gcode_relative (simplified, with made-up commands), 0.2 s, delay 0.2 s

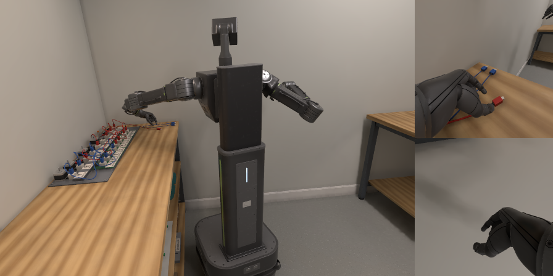R 344 -496 138, 51 -52 -68, 78 61 12, 17, tips 13 19 104, 13 60 105, 5 36 62, -8 34 55, -18 33 50. L 545 334 45, -40 -39 -83, -70 71 0, 14, tips 12 -21 105, 13 -58 106, 5 -36 62, -8 -34 55, -18 -33 50. Base. Camera -1099 488 526, 89 -29 -36, -33 -94 -6

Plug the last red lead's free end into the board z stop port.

T1 G91 G1 X0.0 Y0.0 Z0.0 A0.0 B0.0 C0.0 S16.3
T2 G91 G1 X-2.0 Y-1.4 Z-6.2 A-1.8 B2.0 C2.6 S14.0
